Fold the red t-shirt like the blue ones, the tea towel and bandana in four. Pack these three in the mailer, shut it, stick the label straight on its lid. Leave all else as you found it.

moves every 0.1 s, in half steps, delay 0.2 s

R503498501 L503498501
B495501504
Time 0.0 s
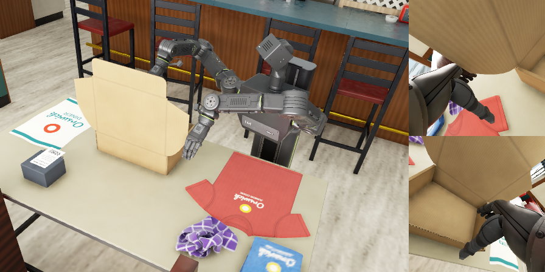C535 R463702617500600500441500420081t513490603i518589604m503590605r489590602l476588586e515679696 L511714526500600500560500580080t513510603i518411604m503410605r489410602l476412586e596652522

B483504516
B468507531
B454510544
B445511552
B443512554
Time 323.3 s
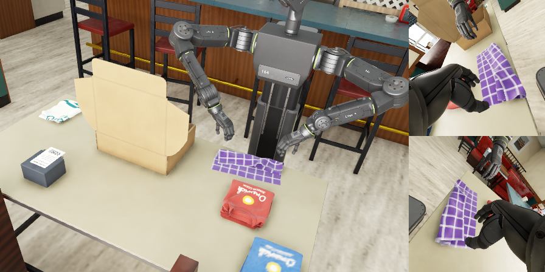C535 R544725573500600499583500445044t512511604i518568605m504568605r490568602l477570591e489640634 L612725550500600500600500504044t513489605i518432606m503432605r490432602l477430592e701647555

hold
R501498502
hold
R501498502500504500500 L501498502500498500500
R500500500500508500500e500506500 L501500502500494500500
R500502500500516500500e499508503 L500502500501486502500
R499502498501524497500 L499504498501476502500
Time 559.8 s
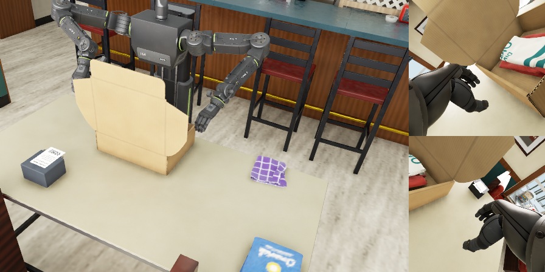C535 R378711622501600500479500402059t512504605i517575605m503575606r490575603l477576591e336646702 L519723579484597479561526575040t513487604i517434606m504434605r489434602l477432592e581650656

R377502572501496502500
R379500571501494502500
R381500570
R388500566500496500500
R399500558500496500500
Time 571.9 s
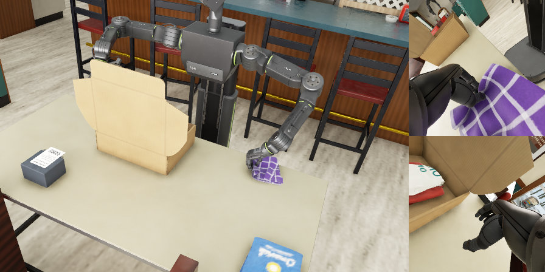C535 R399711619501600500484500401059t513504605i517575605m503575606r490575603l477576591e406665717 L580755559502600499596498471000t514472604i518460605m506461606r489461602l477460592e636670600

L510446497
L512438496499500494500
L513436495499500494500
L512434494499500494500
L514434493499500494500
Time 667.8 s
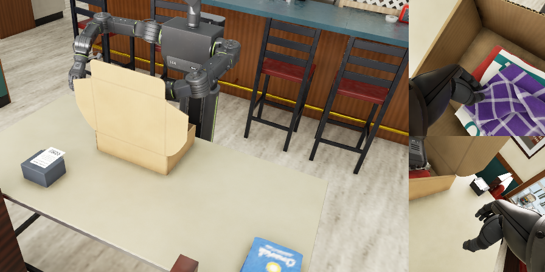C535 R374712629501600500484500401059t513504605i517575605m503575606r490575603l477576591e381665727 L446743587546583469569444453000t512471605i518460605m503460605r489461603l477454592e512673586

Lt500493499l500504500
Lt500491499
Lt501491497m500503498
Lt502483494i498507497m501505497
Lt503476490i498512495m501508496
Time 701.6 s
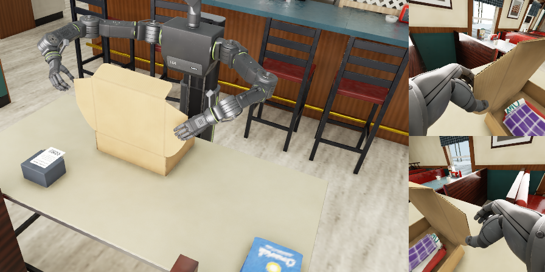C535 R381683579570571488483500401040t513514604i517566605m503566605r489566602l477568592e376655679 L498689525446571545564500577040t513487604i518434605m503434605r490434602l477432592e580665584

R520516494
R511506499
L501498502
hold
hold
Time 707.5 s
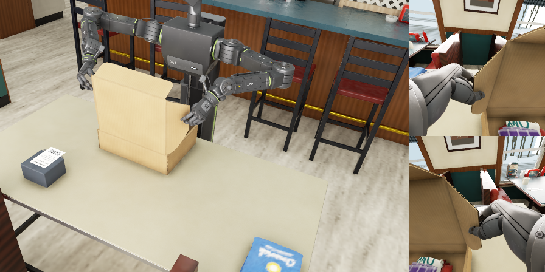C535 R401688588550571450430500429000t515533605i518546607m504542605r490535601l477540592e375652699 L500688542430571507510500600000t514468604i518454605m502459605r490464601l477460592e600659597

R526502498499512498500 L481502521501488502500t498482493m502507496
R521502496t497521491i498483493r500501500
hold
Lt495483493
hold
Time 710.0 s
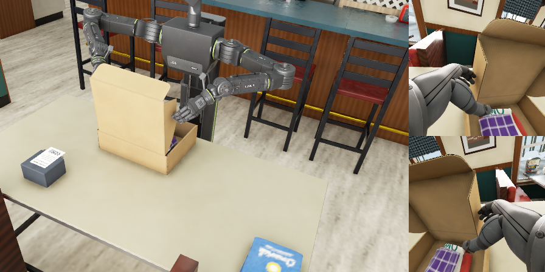C535 R416689591567562460449500414066t513503604i515585603m504577605r490576602l477577591e375653700 L493689555426562526533500594065t513497604i516415603m504424605r489424602l477423591e601661598

R513500503497482495500i502492502m500499500e498504496 L495500512503518505500i503509502
R511500504497484495500i502494501e499504494 L496498509503516505500i503508501
R510500502497484495500i502495501 L495500507502516504500i502506501
R509498500498486496500i502496501 L494498505500514504500
R508498498496488497500i503497500 L494498505500512504500
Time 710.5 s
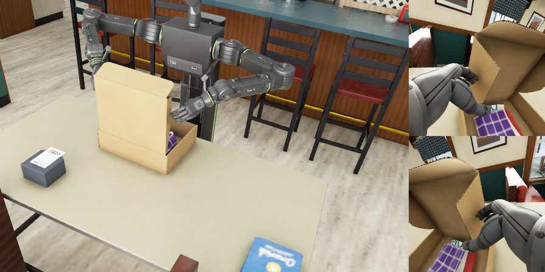C535 R417689592573559466458500409060t513503604i515575605m504576605r490576602l477577591e375654700 L492689556427559535543500590060t513497604i518425605m504424605r489424602l477423591e601660598

Ri503498500 Li502500500
Ri503499500 L497498504501506502500
Ri503501500 Li501498500
Ri502502500 Li501497500
L499500503
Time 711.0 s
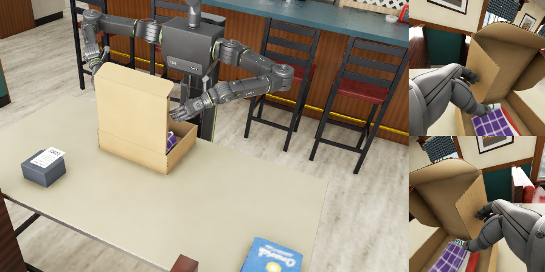C535 R418689591576557469463499407059t513503604i518572605m504576605r490576602l477577591e375655699 L492689557428557539548500588059t513497604i519428606m504424605r489424602l477423591e600662597

Ri501502500 Li500497500
Ri501502500 Li500497500
Ri501502500
R504502503i501502500
R503502505502498499500 L503502505i500498499
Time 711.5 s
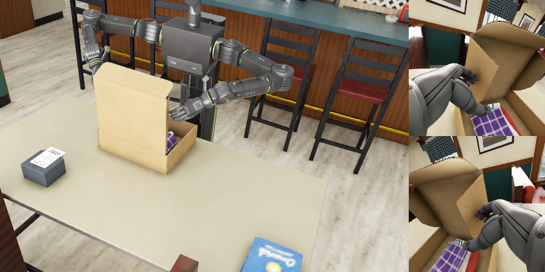C535 R418689592576557469463499407060t513503604i518575605m504576605r490576602l477577591e375655699 L492689557428557540549500587060t513497604i518425606m504424605r489424602l477423591e600662597

R505506509 L505506509
R505508513i500501500 L507510514
R507512519500498500500 L509512518500502500500
R510512524500496500500i499500500 L512512523500504500500i500499500
R512514528 L514514524
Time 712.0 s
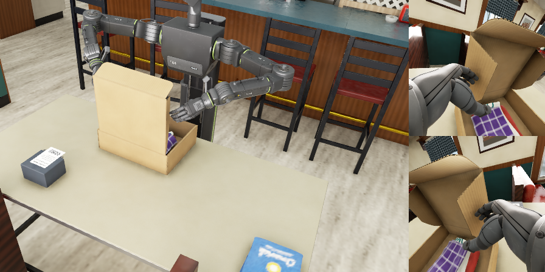C535 R418690593576557470464500407061t513503604i519576605m504576605r490576602l477577591e375655699 L492690558428557540549500587061t513497604i518423605m504424605r489424602l477423591e601662598

R513514529500496500500 L514514527
R515514529i500499500 L514514527500504500500i500500501
R515514529501496502500 L515512529i500501501
R514514527501496502500 L513514529500504500500
R515514529 L513514529499504498500i500502500
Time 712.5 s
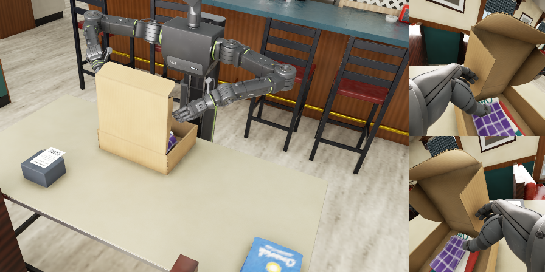C535 R420693598577557471465500406061t513503604i518576605m504576605r490576602l477577591e375657704 L495692562429557541550500586062t513497604i518422605m504424605r489424602l477423591e603663601

R514516527500496500500i500499501 L512516528i500502500
R514516527 L511516526500504500500
R513518525500496500500 L511516526500504500500
R512516523500496500500i500499500 L512516523500504500500
R510514520 L510514520502504499500
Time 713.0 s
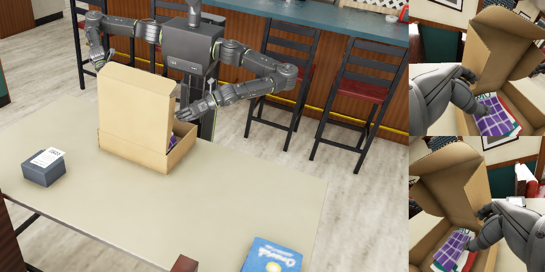C535 R423696603577557473467500406061t513503604i517576606m504576605r490576602l477577591e375659707 L498696568430557543552500585061t513497604i517424606m504424605r489424602l477423591e606664604

R507510514 L507510514
R505506509500498500500 L505506509
hold
R502500504
L501500502
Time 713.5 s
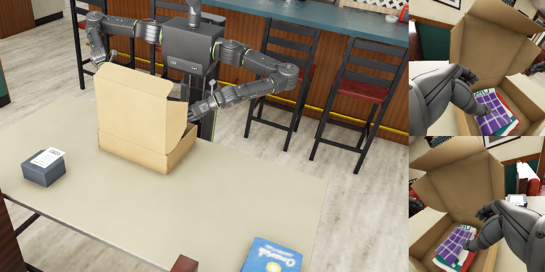C535 R424698606578558474469500405060t513503604i517575606m504576605r490576602l477577591e376660710 L499698571431557544554500584060t513497604i517424606m503424605r489424602l477423591e608664606

hold
hold
R496498505 L504498500
R490496507 L513496498498502501500
R480492513500498500500 L523492493
R472488519500496500500 L534488487497504499500
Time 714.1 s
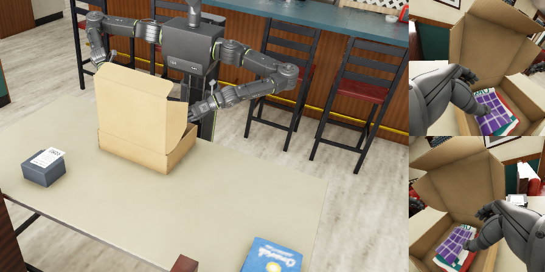C535 R424698606578558475469500405060t513503604i517575606m504576605r490576602l477577591e376660710 L499698571431557544554500584060t513497604i517424606m503424605r489424602l477423591e608664606

R458484524501494502500 L545484482499504498500
R451482527501494502500 L552482478499506498500
R447478527501492502500 L556478478499508498500
R447476527501492502500 L555476476499508498500
R443474520501492502500 L553474471500508500500
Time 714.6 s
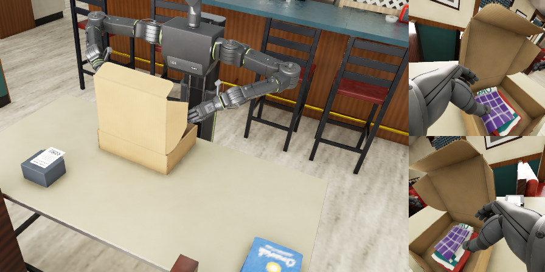C535 R417696610578558477472500404060t513503604i517575606m504576605r490576602l477577591e377662716 L507696567433558546556500583060t513497604i517424606m503424605r489424602l477423591e611664610

R443476511500490500500 L545474466500510500500
R441476499500490500500 L535476455500510500500
R444476486498490501500 L523478448500510500500
R450476472498492501500 L509478442500510500500
R458476461498490501500 L499476440500508500500
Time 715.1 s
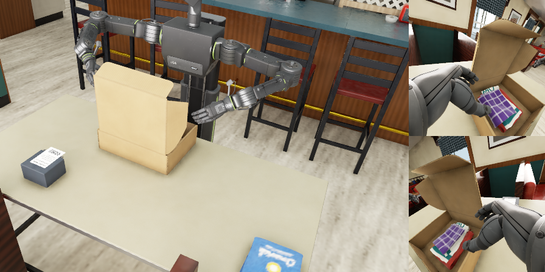C535 R406692613579559482477500403060t513503604i517575606m504576605r490576602l477577591e378662718 L516692561436559549561500579060t513497604i517424606m503424605r489424602l477423591e611663610

R465476453500490500500e487478435 L488476441498510501500e460498448
R471476447500490500500e489476429 L481474445498510501500e452494446
R476476445500490500500e491474426 L473476447498510501500
R480476443500490500500 L469476448500510500500
R482476442500490500500 L467478447500510500500
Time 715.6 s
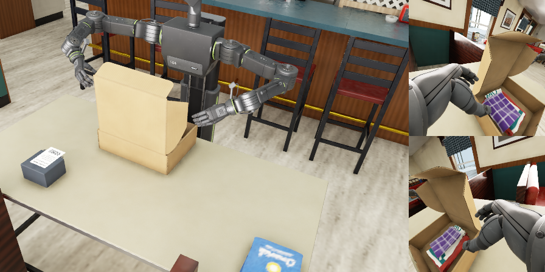C535 R397687605580559487484500401060t513503604i517575606m504576605r490576602l477577591e375658708 L516687549439558554566500575060t513497604i517424606m503424605r489424602l477423591e604663602

R481478440498490501500e499498422 L465478448499510498500
R485482440498492501500e501504423 L462482452499510498500
R492486439498492501500e504508419 L458486456500508500500
R502490438500494500500e507512420 L450490463500506500500
R514492439500494500500e509516426 L445490472498504501500
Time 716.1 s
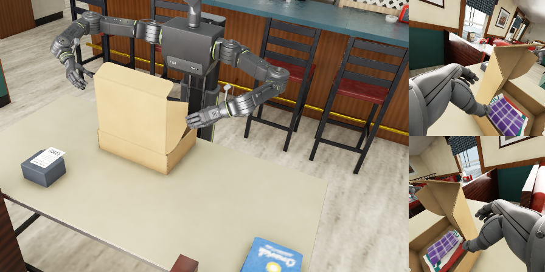C535 R393683593581559493492500400060t513503604i517575606m504576605r490576602l477577591e374656693 L509683539444559558572500570060t513497604i517424606m503424605r489424602l477423591e592662591

R528494445e509520439 L442492487498504501500
R542496454e509514451 L439494504
R552496465e507508465 L439498517
R560496472e506502472 L439498526
R562498475500500500500 L442498532500500500500
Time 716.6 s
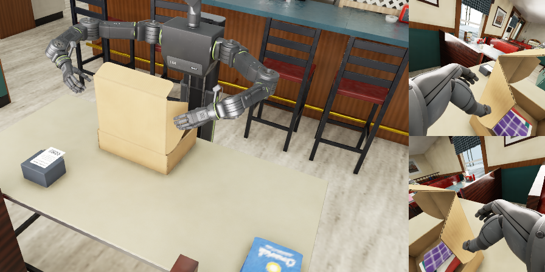C535 R396682581581559497496500400060t513503604i517575606m504576605r490576602l477577591e376658680 L498682533446559560574500567060t513497604i517424606m503424605r489424602l477423591e581662584

R562498477 L443498534
R559498479 L447498532
R554498482 L452498529502500499500t500499501
R541498488 L465498524e487492493
R530498494502500499500 L476498519t501498501
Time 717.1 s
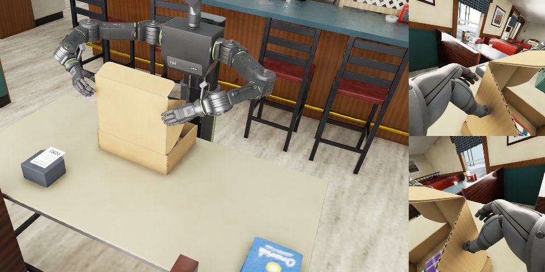C535 R408681575581559497496500400062t512501604i517575606m504576605r490576602l477577591e377658675 L485681539446559561575500566061t512498604i517424606m503424605r489424602l477423591e577662582

Rt502503500 Lt502497501
Rt502504501
Rt503504501 Lt503497500
R503498501 Lt503497500
hold
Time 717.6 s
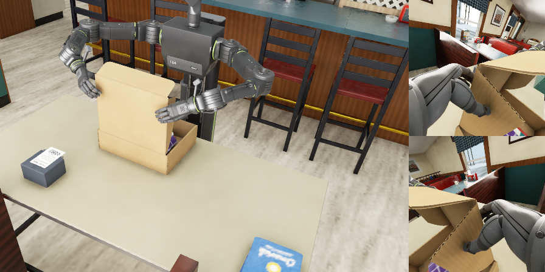C535 R413681574581559498496501400062t511501604i517575606m504576605r490576602l477577591e378658673 L482681541447558561575499566061t511498605i517424606m503424605r489424602l477423591e576661582

Rt504504500 Lt503497500
Lt504497500
hold
R503500505 L501500506
R505500509498502501500t504503501 L503500510
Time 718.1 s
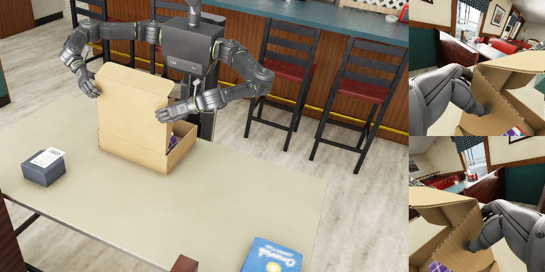C535 R413681574581559498496501400060t512503604i517575606m504576605r490576602l477577591e378658673 L481681541447558561575499566059t512496604i517424606m503424605r489424602l477423591e576661582

R508502516496502502500 L506502517498500501500
R511502521t504502501 L510502524496500502500
R515506529495500503500 L513504529495498503500t504499501
R516508532495500503500 L515506535495498503500
R518510536495500503500 L516510537493500504500
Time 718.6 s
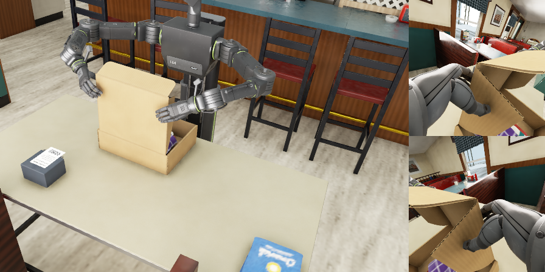C535 R414682576581559497496500400059t513504605i517575606m504576605r490576602l477577591e377658676 L482682544446559561575500566059t512496604i517424606m503424605r489424602l477423591e579661583

R519512537495500503500t503502500 L517512538493500504500t503499500
R519512537494500501500 L516514537493500504500
R516514537492500502500 L516514537495500503500t503500500
R518516536493500504500t502501500 L516516537495500503500t502500500
R517516534493500504500t502500500 L516516537495500503500
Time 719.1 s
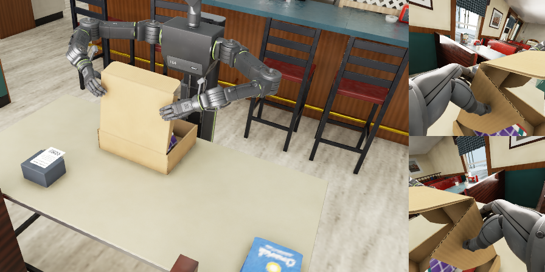C535 R417684582580560494496496400059t513504605i517575606m504576605r490576602l477577591e375659682 L485684549445560558574504567059t514496605i517424606m503424605r489424602l477423591e585662586

R517518534495500503500 L515518535495500503500
R517520534495500503500t501499500i500500499 L515518535493500504500t501500500
R515520535495500503500 L515520533493500504500
R515522533493500504500t500499500 L515522533493500504500t500499500
R514522531 L513520529495500503500t500499500
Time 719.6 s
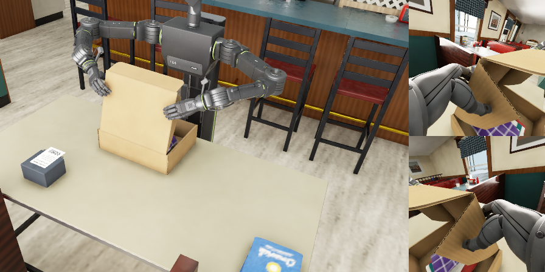C535 R420688589578562491496491400060t514504605i518576605m504576605r490576602l477577591e374661690 L488688557443562555574509566060t514497605i517424606m503424605r489424602l477423591e593664591

R514520527495500503500 L512520528495500503500t499499500
R511516521 L510516520
R507512514i500499501 L507512514
R505506509498500501500t500501500
Rm499499501 Lt499498500
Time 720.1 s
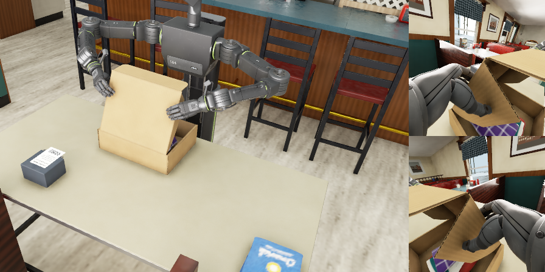C535 R422692594577563489496487401061t513502605i518576605m504576605r490576602l477577591e374662694 L491691561442563553574513566061t513498604i517424606m503424605r489424602l477423591e596666594

Lt499497500
Rm499498500
hold
Rt500502500i500498500
R504502503m500498500 L500500504498500501500t500496501
R505504504 L501502506
R505508509498500501500m500497500 L505506509
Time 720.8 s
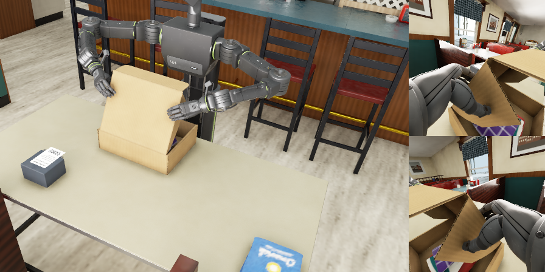C535 R422692594577563489496486401062t513502604i518576605m503576605r490576602l477577591e374663695 L491692562442563553574513566061t512498604i517424606m504424605r489424602l477423591e597666594

R505512515496500502500t500503500 L507510514496500502500
R508518521495500503500 L509516518495500503500t501494500i500502500m500502500r500504500l500503501
R510524524495500503500 L513522520495500503500t501492500i500503500r500505500l500505501
R509528527495500503500t501504501 L514526522495500503500
R511530526495500503500 L513530525495500503500t501493500i500503500m500503500r500501500l500503500
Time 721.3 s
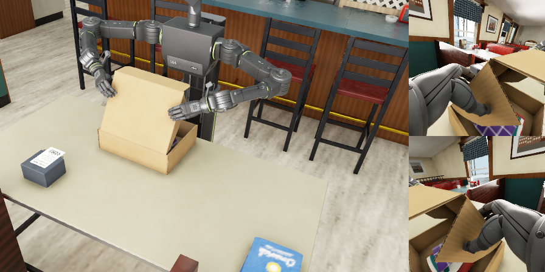C535 R423694596576563487497484401062t512502604i518576605m503576605r490576602l477577591e374663697 L492694564442563551574515565060t512497605i518425606m504424605r489425602l477424591e598666596

R510532524495500503500 L513532525493500504500t501493500i500503500m500504500r500501500l500502500
R510534524493500504500 L512532523492500502500i500503500
R509534522493500504500t502503501r499499501l500499500 L511534521492500502500t502493500i500503500l500502500
R511534521493500504500t501508500i500497500l500495501 L511534521494500501500t502495500i500502500m499503500r500501500
R508534521495500503500m500498500r500498500 L510536520495500503500t503496500i500499500e510506511
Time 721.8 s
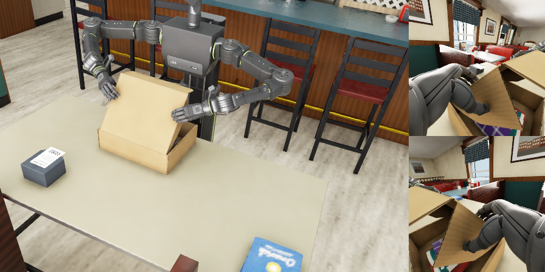C535 R425700601575564484497480402061t512502605i518575606m504576605r490577602l477577591e375665701 L495700568440564548574520564054t511494605i518428606m504426605r490426602l477429592e601668599

R510536520495500503500r500499500 L508536521495500503500t503498500m499502500e509502509
R509536518495500503500t502508500i500498500m500497500l500497500 L509536518495500503500i500499500l499499500e506506508
R507534514495500503500t502508500i500497500m500496500r499499500l500499500 L508534516495500503500t503498500m500501500
R506528512496500502500 L506528512496500502500t502498500
R505522509496500502500i500498500l499499500 L505522509496500502500i500499500
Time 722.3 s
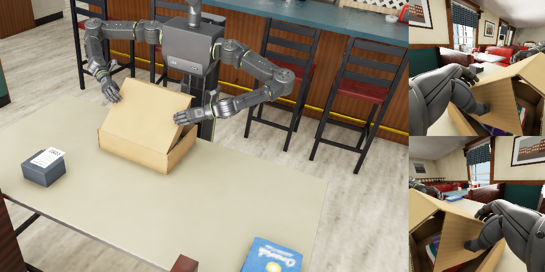C535 R427707605574565481498475403056t510505604i518572606m504575605r490577602l477572592e375668705 L497707572439565545573525563055t511495604i518428606m503427605r490426602l477430592e604670601

R503514505t503506500m499497500r500499500l499499500 L503514505r499500500
Rt503504500
Rt503503500i500501500
Lt502497501
Rt503502500m499498500
